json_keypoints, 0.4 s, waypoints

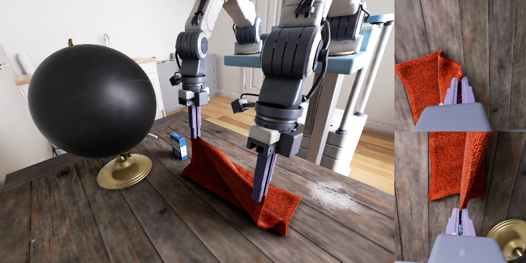R 802 26 115, 8 0 -100, 100 0 8, 4. L 858 289 105, 18 0 -98, 98 0 18, 5. Camera 1092 426 381, -53 -71 -46, -77 63 -9
{"right": {"points": [793.0, 25.7, 234.2, 790.3, 25.5, 113.7, 813.7, 25.5, 115.4]}, "left": {"points": [836.0, 289.2, 223.0, 870.3, 289.0, 107.3, 846.1, 289.1, 102.7]}}

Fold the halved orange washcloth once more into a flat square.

{"right": {"points": [770.9, 22.4, 200.1, 762.8, 22.1, 80.0, 783.7, 22.1, 80.4]}, "left": {"points": [784.4, 294.5, 193.0, 801.0, 294.9, 73.7, 781.1, 295.0, 72.6]}}
